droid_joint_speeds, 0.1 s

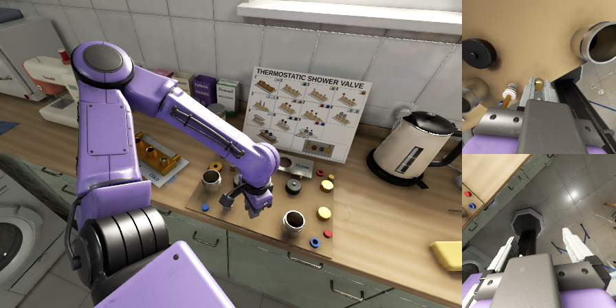R joints 152 65 58 127 -16 -119 97, 354 -234 268, 0 0 -100, 0 -100 0, 94. L joints 149 56 22 137 -60 -70 61, 355 240 62, 0 0 -100, -31 -95 0, 19. Torso joints 766. Base. Head 47 46. Camera 105 60 604, 47 51 -72, 74 -68 0

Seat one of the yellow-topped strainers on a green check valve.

[0.00, -0.05, 0.01, -0.03, 0.02, 0.01, 0.00, 0.00, 0.76, 0.53, -0.30, -0.03, 0.49, -0.81, -0.14, 0.91, -0.007, 0.000, 0.000, 0.00, 0.00, 0.00]
